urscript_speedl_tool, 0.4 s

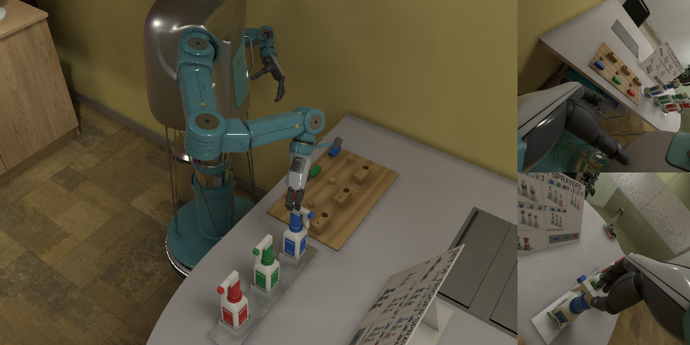R 97 1028 965, 0 100 0, -36 0 -93, 20, tips 16 29 125, 22 64 125, 4 64 125. L 18 1097 1598, -46 22 -86, -77 -58 27, 96, tips 15 12 123, 21 -106 124, 4 -106 125. Base. Camera 1281, -1 69 72, 100 1 0

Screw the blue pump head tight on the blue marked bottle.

speedl(in_tool([0.000, -0.004, 0.000, 0.00, -0.01, -1.85]), a=5) # right
rq_move(194) # right
set_thumb([-0.003, 0.000, -0.003]) # right
set_index([-0.002, 0.000, 0.000]) # right
set_middle([0.000, 0.000, 0.000]) # right
speedl(in_tool([0.000, 0.000, 0.000, 0.00, 0.00, 0.00]), a=5) # left
rq_move(0) # left
set_thumb([0.000, 0.000, 0.000]) # left
set_index([0.000, 0.000, 0.000]) # left
set_middle([0.000, 0.000, 0.000]) # left
set_base([0.000, 0.000, 0.000])
